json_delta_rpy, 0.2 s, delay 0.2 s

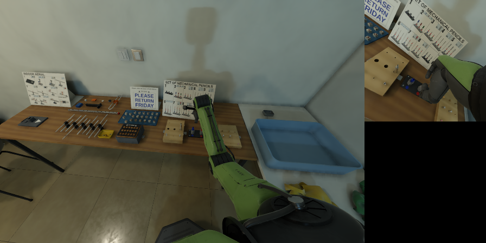R 631 -267 189, -9 4 -100, 92 -38 -10, 7, tips 17 31 106, 18 63 108, 6 43 74, -10 40 66. Base. Head -17 45. Camera 128 -24 737, 67 -20 -71, -29 -96 0

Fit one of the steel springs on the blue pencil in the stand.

{"arm": {"position": {"x": 6.4, "y": 34.1, "z": -1.3}, "rotation": {"roll": -0.9, "pitch": -3.4, "yaw": 6.5}}}
